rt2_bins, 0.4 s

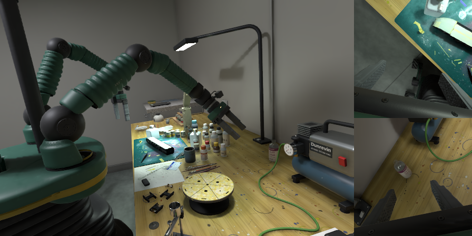R 673 -379 897, 28 -62 -73, -96 -19 -21, 72. L 480 288 951, 0 0 -100, 0 -100 0, 110. Base. Camera -64 -811 1162, 65 73 -21, 72 -68 -11

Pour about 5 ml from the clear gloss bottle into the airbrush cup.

0 152 83 117 96 150 200 88 128 128 128 128 128 128 0 128 128 128
